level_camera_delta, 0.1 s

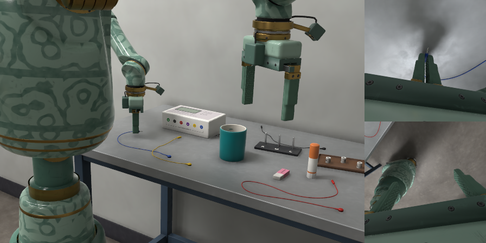R 158 205 789, 0 100 0, 45 0 -89, 110. L -149 470 1451, -1 100 0, 14 0 -99, 5. Base. Camera 1296, 1 29 96, 100 -2 0

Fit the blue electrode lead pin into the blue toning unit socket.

R500500500 L500479500500500500496
